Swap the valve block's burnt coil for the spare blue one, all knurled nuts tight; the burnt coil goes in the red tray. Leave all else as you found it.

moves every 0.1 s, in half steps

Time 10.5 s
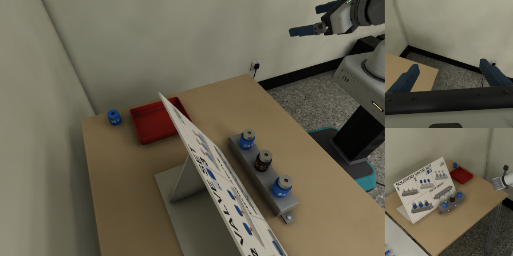C550 R580569407452550572573478564110e665480408

hold
B503500502
B512500508
B522500517
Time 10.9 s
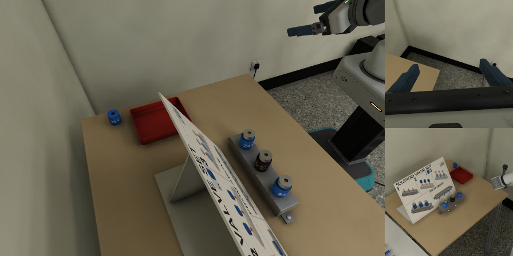C550 R578568406452550572573478564110e662480408

B531501528
B538501537
B543502542
B544502543
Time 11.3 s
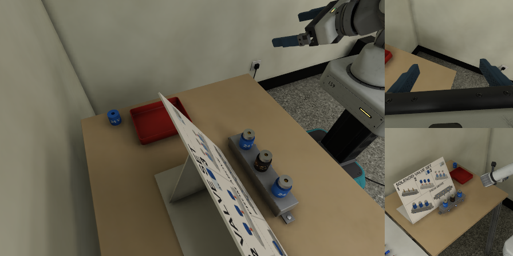C550 R562569391446550568568477570110e649480401

R499500498 B542502542
B536503538
B527504531
B516504518
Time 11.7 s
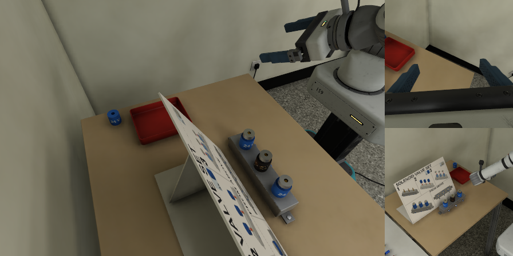C550 R551569376440550563561477576110e636480393

R504498505
hold
hold
hold
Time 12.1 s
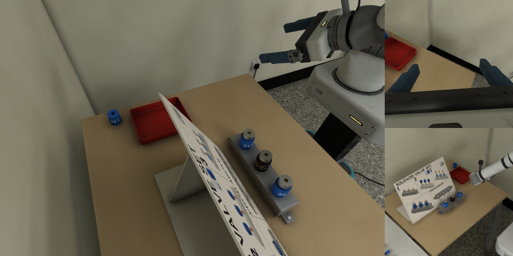C550 R551569376440550563561477576110e634480393

B500500500
R500508500e500508500
R500524500e500524500
R500536500e500538500
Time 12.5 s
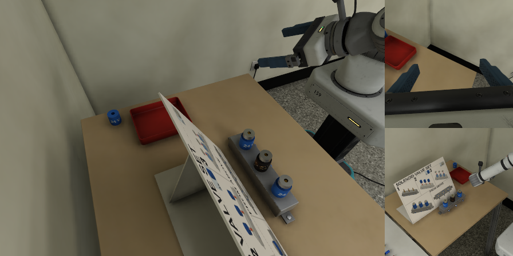C550 R551572376440550563561477576110e634483393

R500540500e501542502
R500536500e501538502
R500522500e501524502
hold
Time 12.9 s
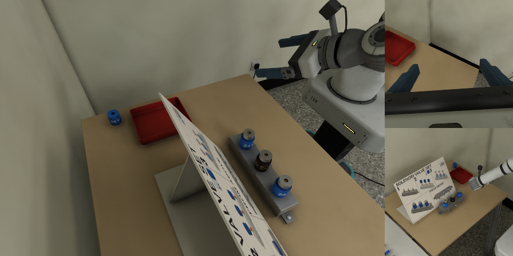C550 R551579376440550563561477576110e634491393

hold
hold
hold
hold
R500502496491504505460
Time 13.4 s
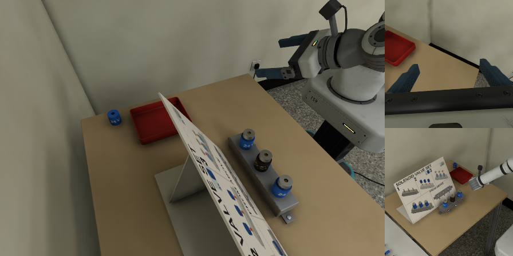C550 R551579376440550563561477576110e634490393

R501504491479512512460
R500506483464522522460
R497508475449532530500
R497510469442538533460
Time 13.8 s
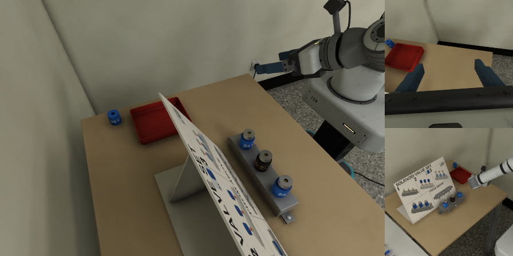C550 R551580372441557558576514564088e635490393

R498510467438542534460
R498510467437546532467
R498510467437548530500
R499512468439552530500
